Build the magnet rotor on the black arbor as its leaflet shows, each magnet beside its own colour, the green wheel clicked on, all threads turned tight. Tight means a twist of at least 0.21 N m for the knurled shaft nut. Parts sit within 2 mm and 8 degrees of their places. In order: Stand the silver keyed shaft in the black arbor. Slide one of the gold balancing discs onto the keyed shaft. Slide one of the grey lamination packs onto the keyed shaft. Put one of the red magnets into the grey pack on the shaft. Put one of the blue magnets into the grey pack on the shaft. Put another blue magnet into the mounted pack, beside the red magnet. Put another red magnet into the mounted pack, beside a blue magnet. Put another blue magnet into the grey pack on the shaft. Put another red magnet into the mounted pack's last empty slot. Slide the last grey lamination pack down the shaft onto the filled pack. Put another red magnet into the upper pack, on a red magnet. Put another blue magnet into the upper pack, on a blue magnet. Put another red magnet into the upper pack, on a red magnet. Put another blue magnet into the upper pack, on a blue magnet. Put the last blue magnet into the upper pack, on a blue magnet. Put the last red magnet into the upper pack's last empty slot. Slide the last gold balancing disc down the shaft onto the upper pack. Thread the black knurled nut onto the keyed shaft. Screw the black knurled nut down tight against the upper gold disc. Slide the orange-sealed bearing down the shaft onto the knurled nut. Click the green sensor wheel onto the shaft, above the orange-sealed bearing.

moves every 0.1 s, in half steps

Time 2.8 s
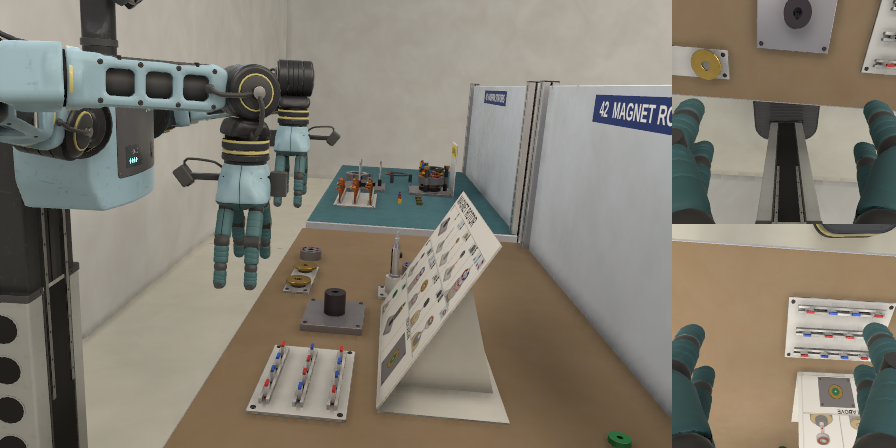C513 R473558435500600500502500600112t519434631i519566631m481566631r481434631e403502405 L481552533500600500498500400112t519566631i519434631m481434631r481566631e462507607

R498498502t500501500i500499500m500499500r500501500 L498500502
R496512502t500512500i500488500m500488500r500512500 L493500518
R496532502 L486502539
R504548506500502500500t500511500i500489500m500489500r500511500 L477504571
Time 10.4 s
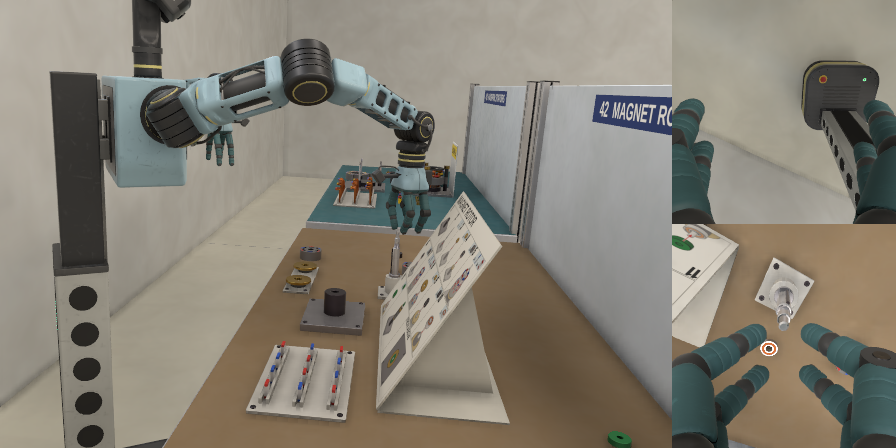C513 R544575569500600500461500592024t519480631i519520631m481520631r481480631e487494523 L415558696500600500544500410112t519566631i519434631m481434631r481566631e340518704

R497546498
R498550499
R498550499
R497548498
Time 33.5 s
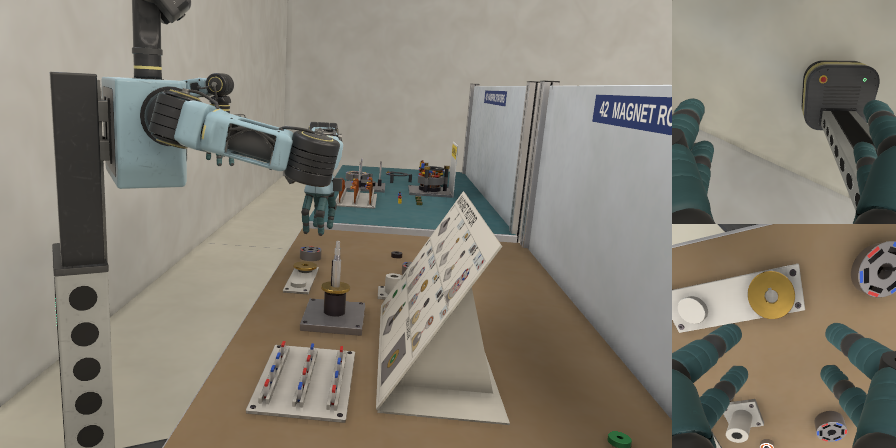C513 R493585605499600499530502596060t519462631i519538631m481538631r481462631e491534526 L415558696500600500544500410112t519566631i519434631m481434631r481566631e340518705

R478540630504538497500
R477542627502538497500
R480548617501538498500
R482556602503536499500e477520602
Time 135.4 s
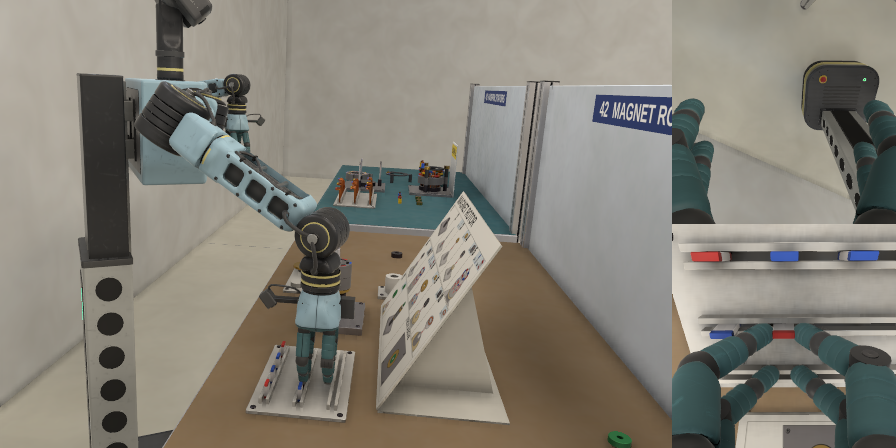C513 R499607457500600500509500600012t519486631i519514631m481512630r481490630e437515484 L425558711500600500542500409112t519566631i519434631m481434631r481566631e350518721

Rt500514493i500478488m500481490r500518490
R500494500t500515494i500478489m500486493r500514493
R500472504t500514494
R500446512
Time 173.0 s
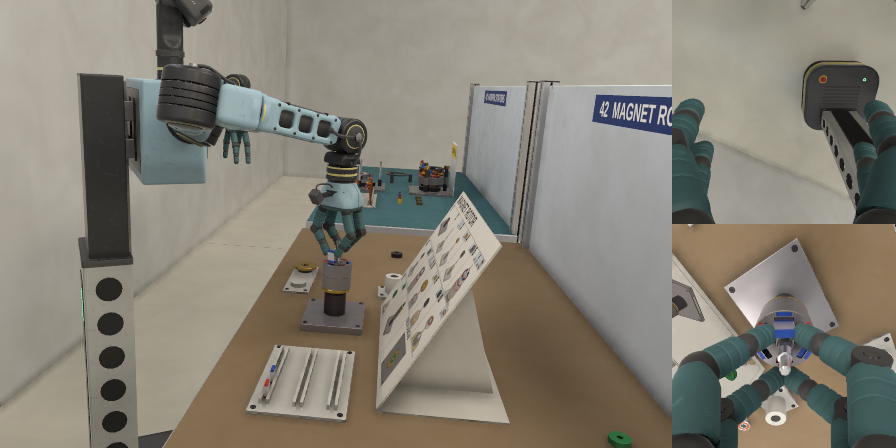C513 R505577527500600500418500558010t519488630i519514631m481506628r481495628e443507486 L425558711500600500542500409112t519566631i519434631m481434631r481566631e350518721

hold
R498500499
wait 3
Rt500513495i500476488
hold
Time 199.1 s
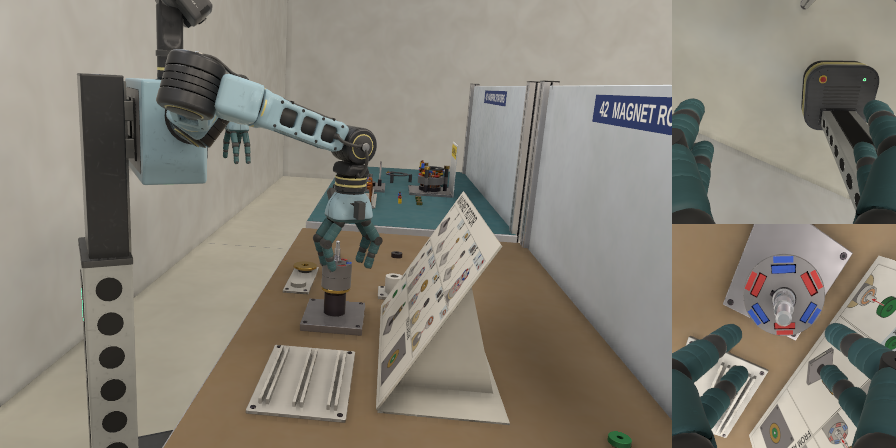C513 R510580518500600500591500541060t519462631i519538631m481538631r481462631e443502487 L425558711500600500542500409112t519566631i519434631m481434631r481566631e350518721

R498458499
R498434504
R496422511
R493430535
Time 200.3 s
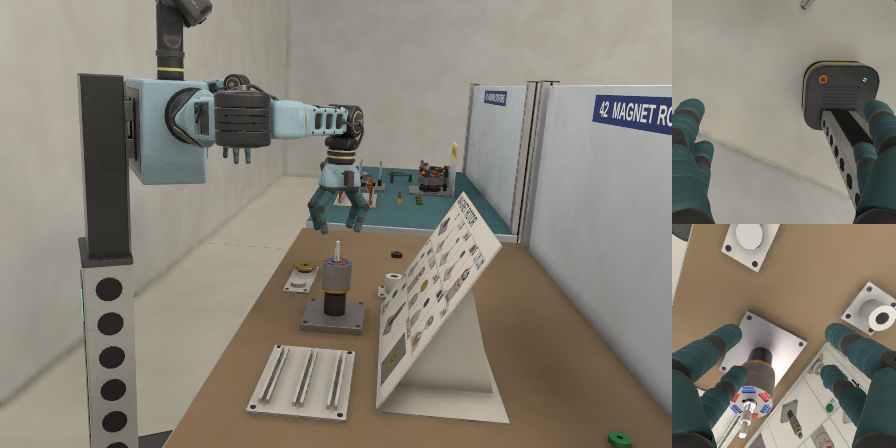C513 R505573558500600499591501542060t519462631i519538631m481538631r481462631e463515492 L425558711500600500542500409112t519566631i519434631m481434631r481566631e350518721

R473556624503498499500
R464558621e583592573
R454558618501498498500
R447558615
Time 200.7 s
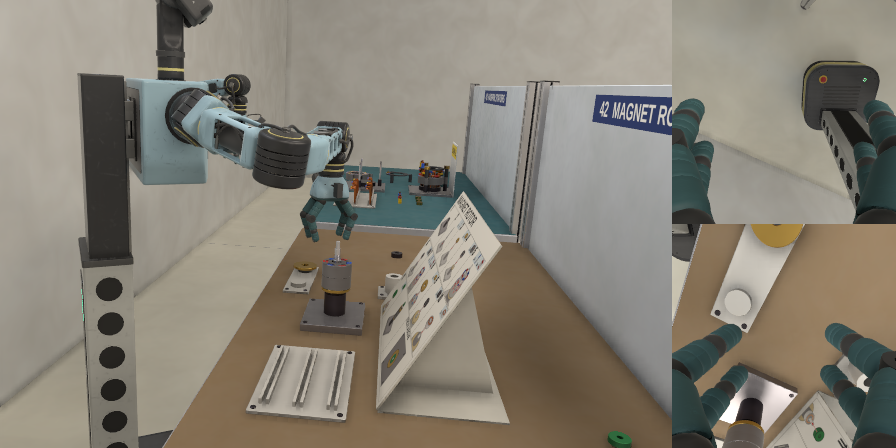C513 R499583578500600500590500543060t519462631i519538631m481538631r481462631e478531503 L425558711500600500542500409112t519566631i519434631m481434631r481566631e350518721

R440558611501498498500
R439562604
R443570592502498501500
R456572569502498501500
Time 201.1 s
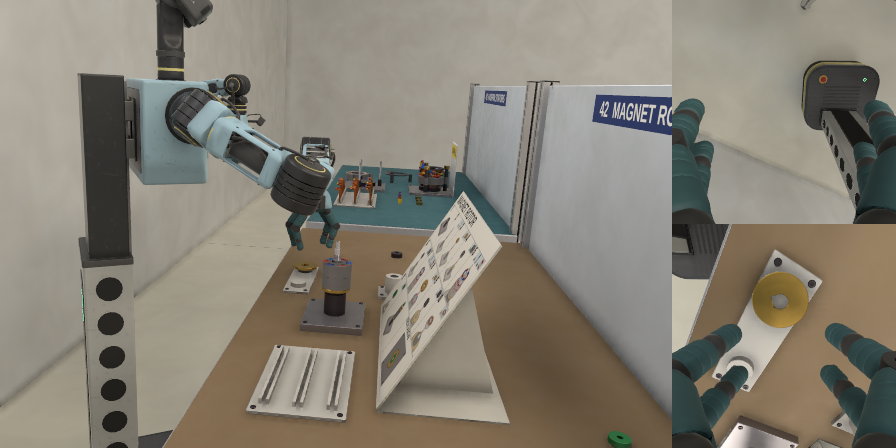C513 R489595596500600499590501544060t519462631i519538631m481538631r481462631e486545518 L425558711500600500542500409112t519566631i519434631m481434631r481566631e350518721

R471570541
R486554517
R494534503
hold
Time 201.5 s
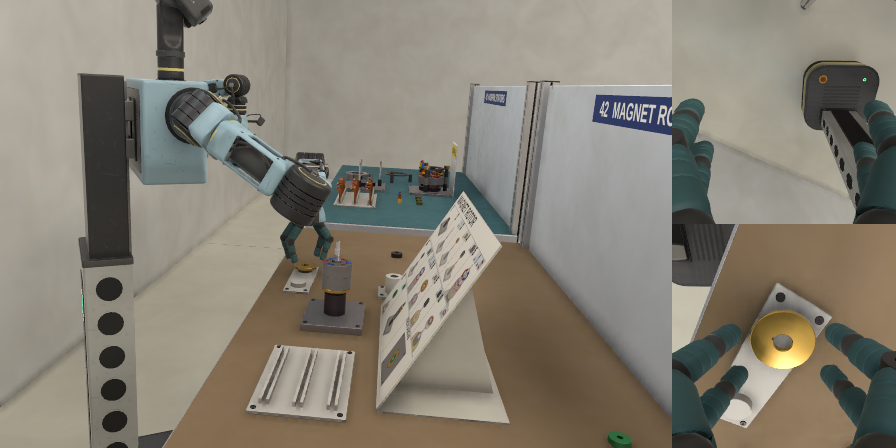C513 R487603600500600500590500544060t519462631i519538631m481538631r481462631e486551524 L425558711500600500542500409112t519566631i519434631m481434631r481566631e350518721

hold
hold
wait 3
R500500496
hold
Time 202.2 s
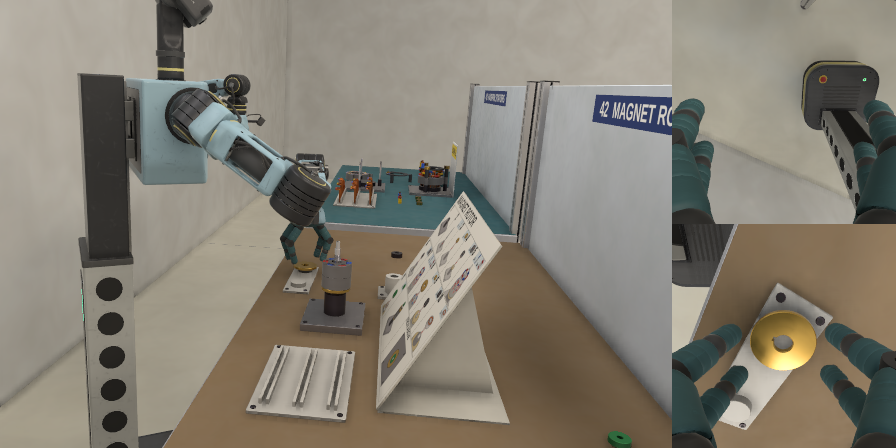C513 R487603599500600500590500544060t519462631i519538631m481538631r481462631e486551523 L425558711500600500542500409112t519566631i519434631m481434631r481566631e350518721

hold
hold
R498504499
R496508498
R496512498
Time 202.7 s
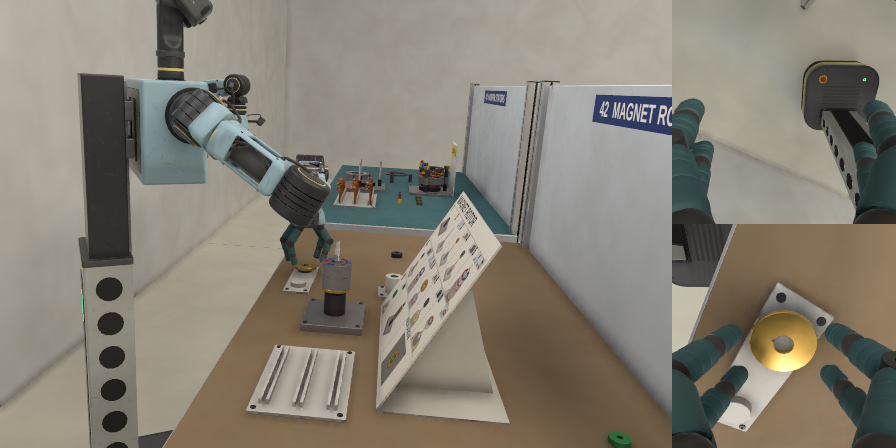C513 R487604599500600500590500544060t519462631i519538631m481538631r481462631e486551523 L425558711500600500542500409112t519566631i519434631m481434631r481566631e350518721

R499512497
R499516497
R498518499
R498518499
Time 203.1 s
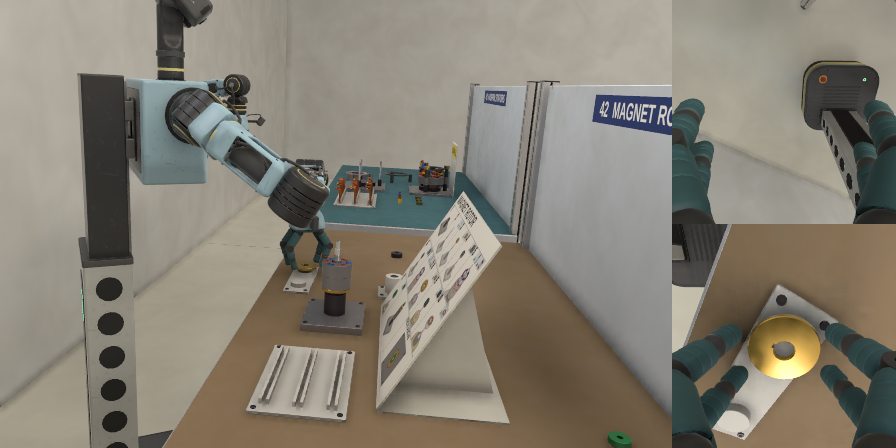C513 R487607599500600500590500544060t519462631i519538631m481538631r481462631e485552523 L425558711500600500542500409112t519566631i519434631m481434631r481566631e350518721

R498514499
R499510497
hold
hold
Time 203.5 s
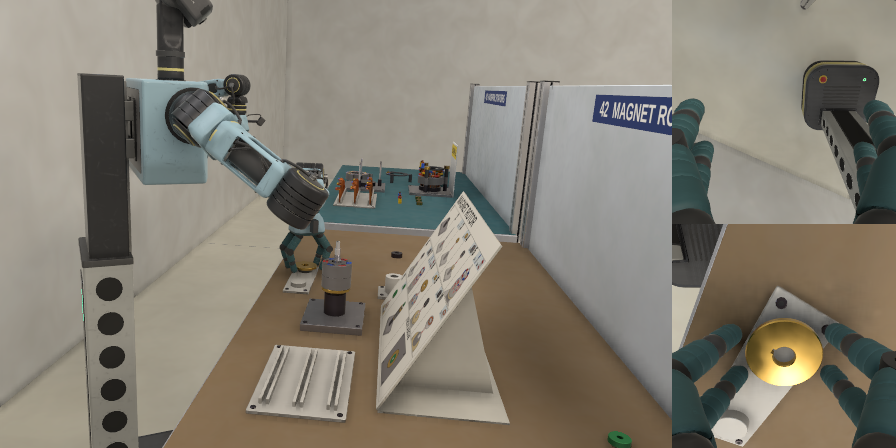C513 R487609599500600500590500544060t519462631i519538631m481538631r481462631e485553523 L425558711500600500542500409112t519566631i519434631m481434631r481566631e350518721

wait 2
Rt500512500i500488500m500488500r500512500
hold
Rt500508500i500492500m500492500r500508500
Rt500503499i500493498m500494498r500506498
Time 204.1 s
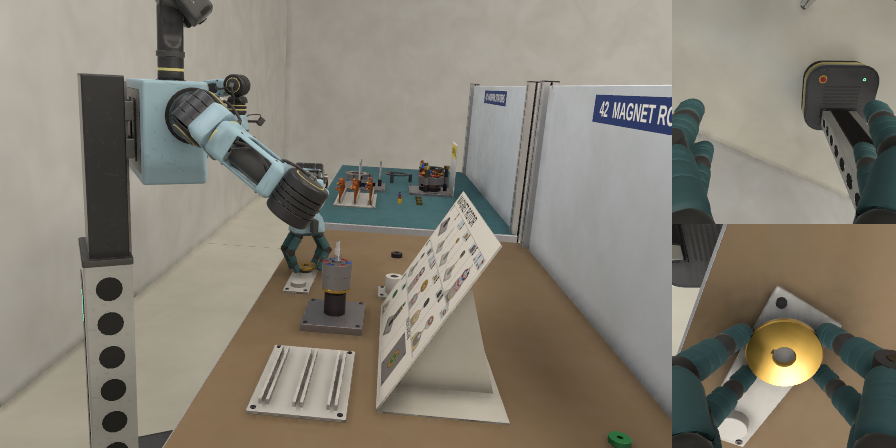C513 R487609599500600500590500544046t519469631i519531632m481531632r481470631e485553523 L425558711500600500542500409112t519566631i519434631m481434631r481566631e350518721

Rt500510498i500483496m500484496r500515496
Rt500516495i500474492m500475492r500524492
R499486497t500516496m500477493r500523493
R500462496i500476493
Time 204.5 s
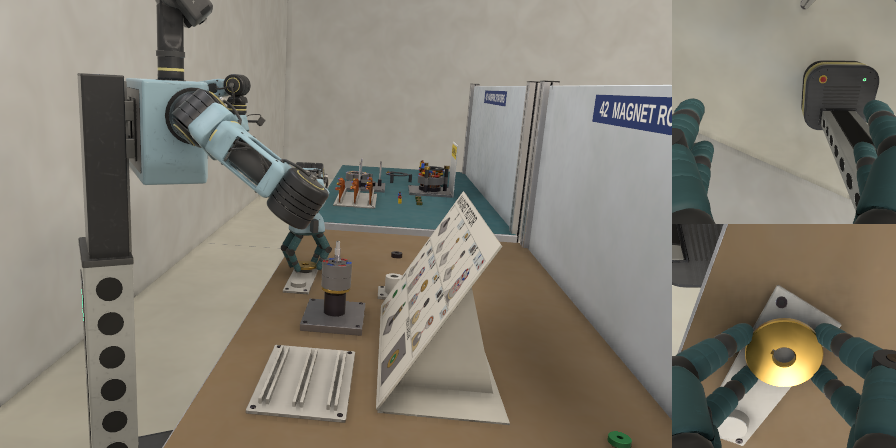C513 R487608599500600500590500544043t519471630i519530631m481529631r481472630e485553523 L425558711500600500542500409112t519566631i519434631m481434631r481566631e350518721

R511438481
R524422456
R537420431
R548426412
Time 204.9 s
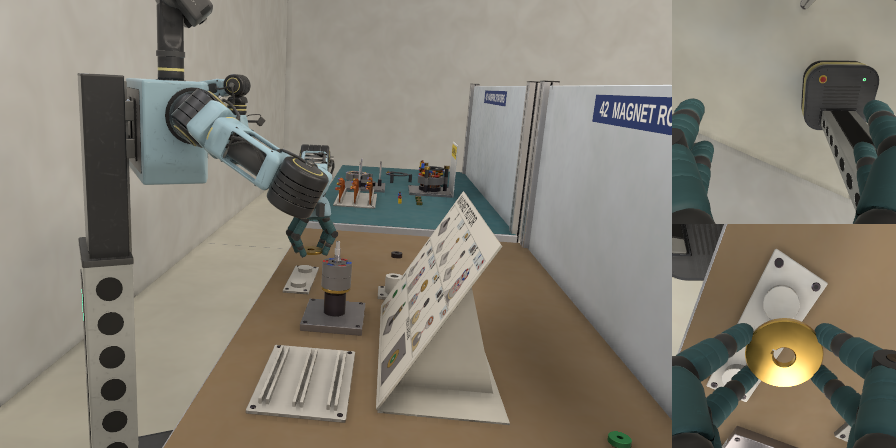C513 R491596592500600500590500544043t519471630i519530631m481529631r481472630e485546517 L425559711500600500542500409112t519566631i519434631m481434631r481566631e350518721

R553432402
R555434395
R549436392
R542436389
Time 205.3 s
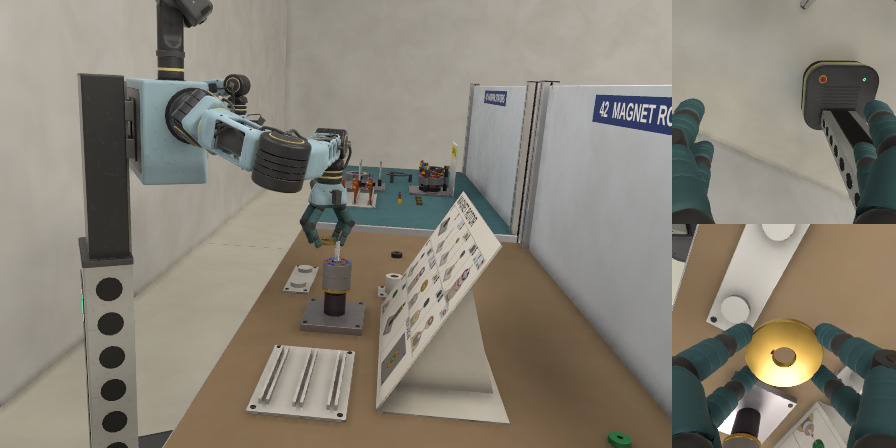C513 R500585575500600500590500544043t519471630i519530631m481529631r481472630e478533503 L425558711500600500542500409112t519566631i519434631m481434631r481566631e350518721

R530436386
R520436383
R511436383
R508438381e399410456
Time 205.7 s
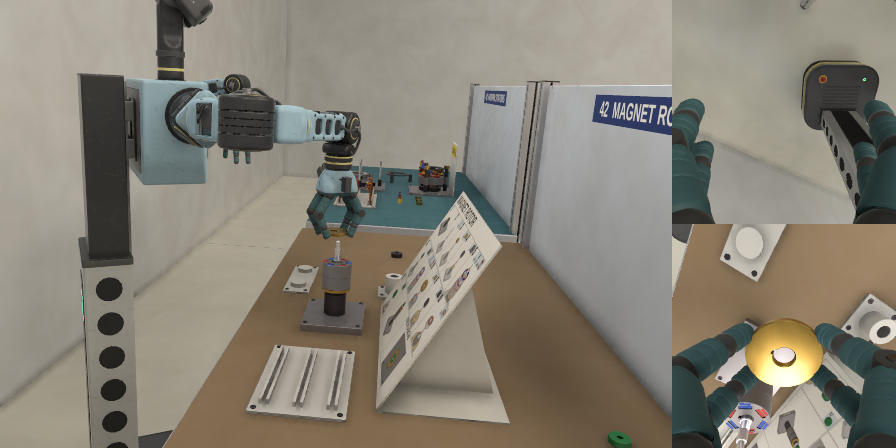C513 R504574555500600501590500544043t519471630i519530631m481529631r481472630e464516492 L425558711500600500542500409112t519566631i519434631m481434631r481566631e350518721

R506442380
R506446380
R505458387
R503474399
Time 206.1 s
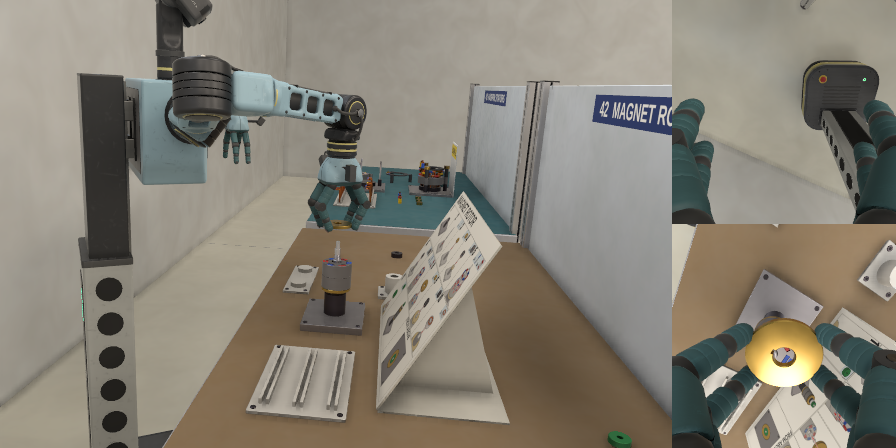C513 R505566536500600501590500544043t519471630i519530631m481529631r481472630e448504488 L425558711500600500542500409112t519566631i519434631m481434631r481566631e350518721

R504498422
R500522450
R500530475
R499522490
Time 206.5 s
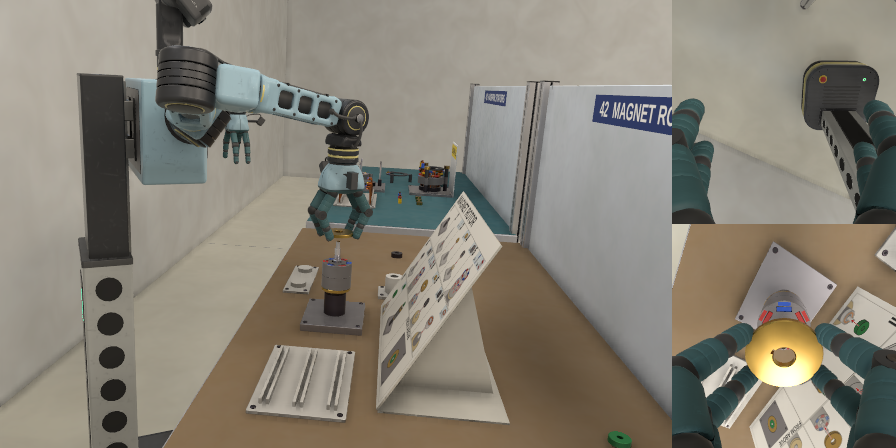C513 R506569527500600500590500544043t519471630i519530631m481529631r481472630e442501487 L425558711500600500542500409112t519566631i519434631m481434631r481566631e350518721

hold
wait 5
R497498501
hold
hold
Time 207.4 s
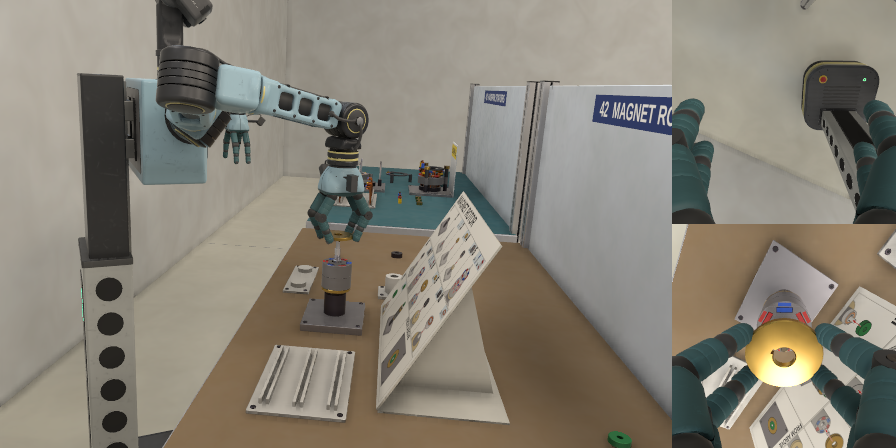C513 R505570527500600500590500544043t519471630i519530631m481529631r481472630e442501487 L425558711500600500542500409112t519566631i519434631m481434631r481566631e350518721

R498506499
R498516499i501476492m501478493r501521494
R498528499
R498538499
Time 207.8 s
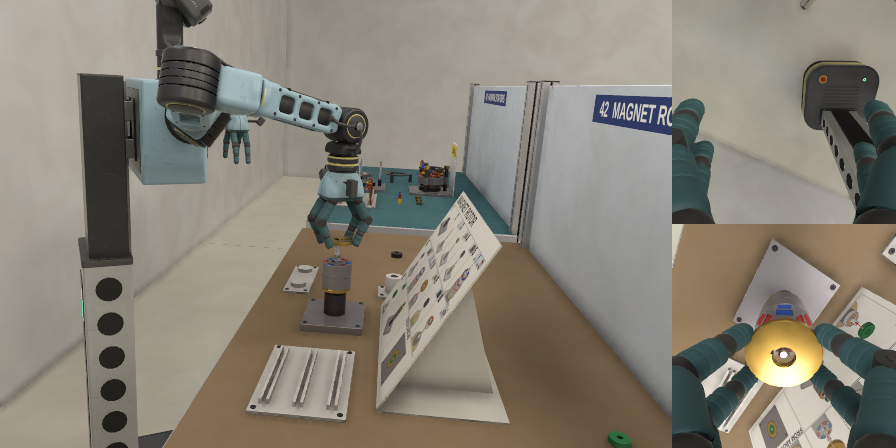C513 R506573527500600500590500544042t519471630i519529631m481529631r481472630e443501487 L425558711500600500542500409112t519566631i519434631m481434631r481566631e350518721

R498544499
R498546499
R497538501i501476493m501478494r501522494
R496530500i501476493m501478494r501522494
